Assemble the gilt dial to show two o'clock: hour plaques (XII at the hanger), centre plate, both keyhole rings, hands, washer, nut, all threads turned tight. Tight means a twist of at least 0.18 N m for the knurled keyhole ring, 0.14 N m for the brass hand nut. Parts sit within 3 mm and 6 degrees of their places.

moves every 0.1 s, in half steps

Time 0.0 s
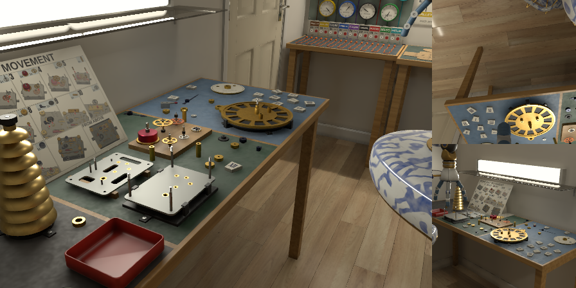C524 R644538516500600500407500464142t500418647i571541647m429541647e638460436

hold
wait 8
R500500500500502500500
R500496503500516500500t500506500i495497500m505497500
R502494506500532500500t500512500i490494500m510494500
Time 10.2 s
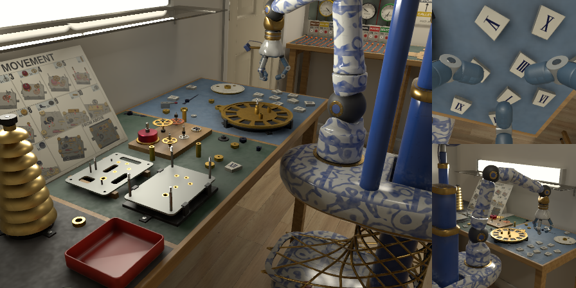C524 R549597618500600500568500573043t500471632i525515632m475515632e589511549

R485498531500580500500
R485500533500584500500
R486504535500588500500
R487508534500588500500
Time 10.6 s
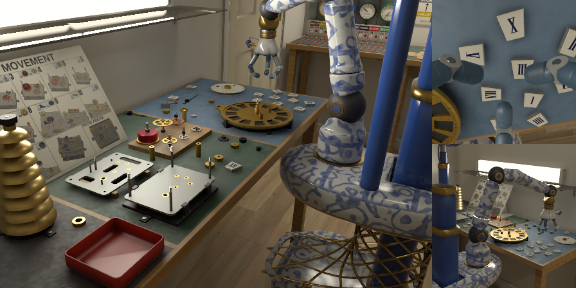C524 R546597624500600500597500525043t500471632i525515632m475515632e583512555

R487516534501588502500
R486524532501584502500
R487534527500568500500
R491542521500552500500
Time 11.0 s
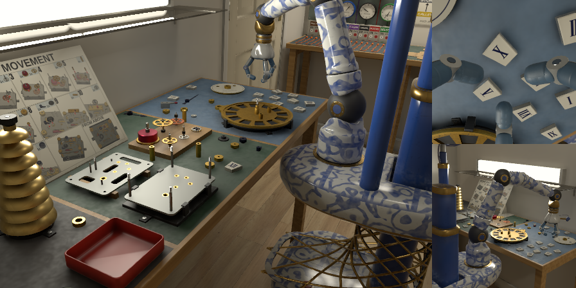C524 R544603631500600499593499464043t500471632i525515632m475515632e577516562

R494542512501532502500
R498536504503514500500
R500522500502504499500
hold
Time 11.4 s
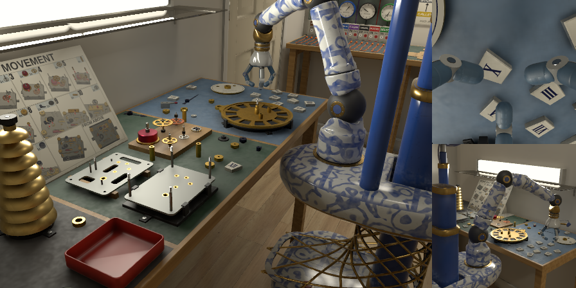C524 R543610633500600500586500450043t500471632i525515632m475515632e574517564

hold
hold
hold
R494486499501494502500t500498500i502501500m498501500
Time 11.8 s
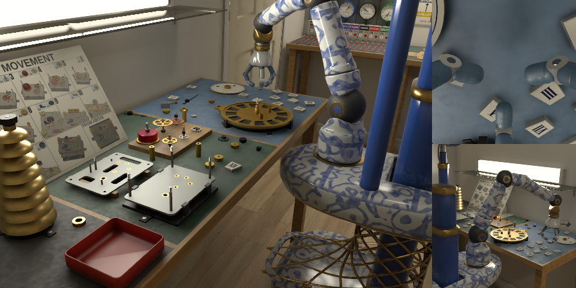C524 R543610633500600500587500450043t500471632i525515632m475515632e574517564

R483474497502488503500
R467478495502478506500t500499500
R453488492503468508500
R450500492505464506500
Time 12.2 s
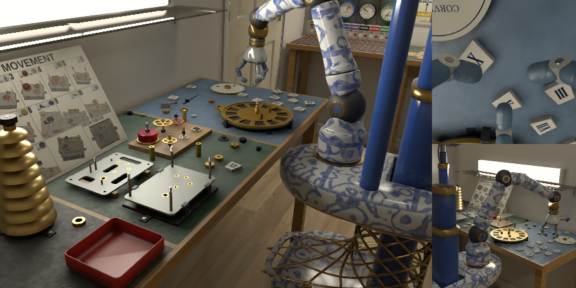C524 R534606632496600502595505468046t500469632i527516632m473516632e575517563

R457508492506470505500
R469518495504480505500
R483522497502488503500
R494514499
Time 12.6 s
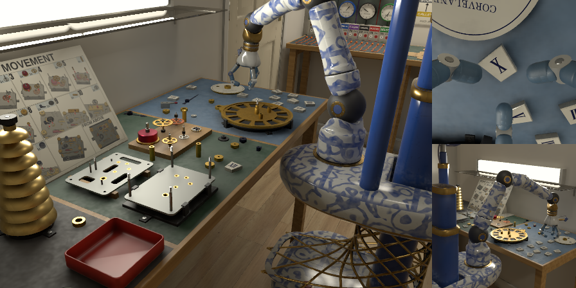C524 R529610631493600504598508482046t500469632i527516632m473516632e573518563

hold
hold
hold
R498502501
R496506501
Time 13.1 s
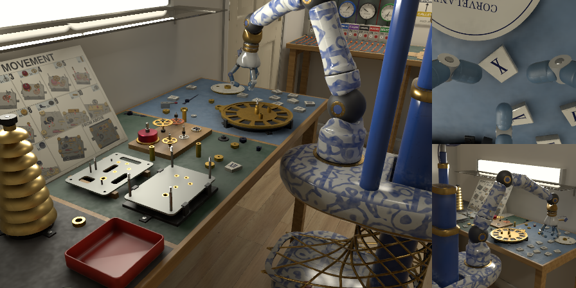C524 R528610631492600504598508482046t500469632i527516632m473516632e573518564

R494508502
R496510501
R494510499
R494510499
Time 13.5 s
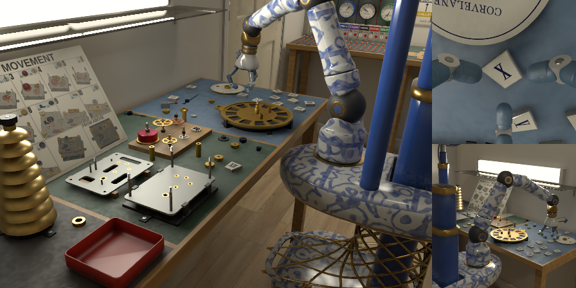C524 R527612631492600504598508482046t500469632i527516632m473516632e572518564

R496510501
R497510502
R498510501500502500500
R498510501
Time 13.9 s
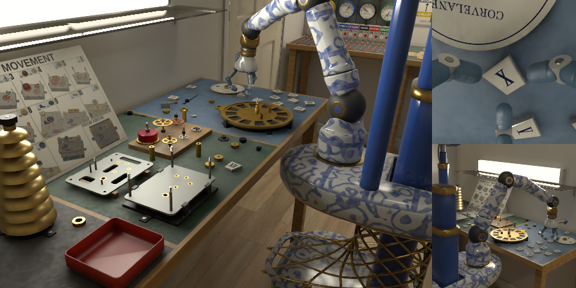C524 R526615631493600504598508482046t500469632i527516632m473516632e571519565

R497510500
R497510500
R500508500
R500506500
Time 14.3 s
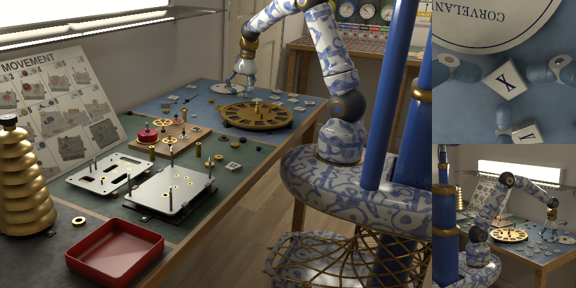C524 R526617631493600504598508481046t500469632i527516632m473516632e570520566

R500506500
R500506500
R500506500
R500506500
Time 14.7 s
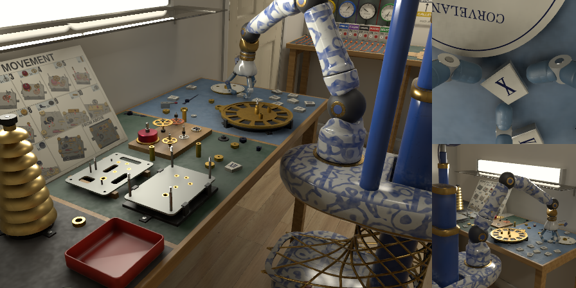C524 R526618631493600504598508481046t500469632i527516632m473516632e569520566

R500506500
R500506500
R500506500
R500498500m500500501
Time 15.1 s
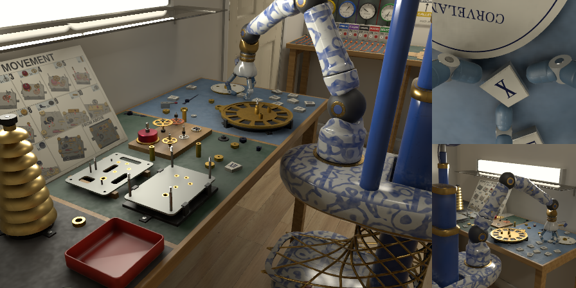C524 R526619631493600504598508481046t500469632i527516632m473515631e569520567

hold
hold
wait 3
R500496500
R502492499501500502500
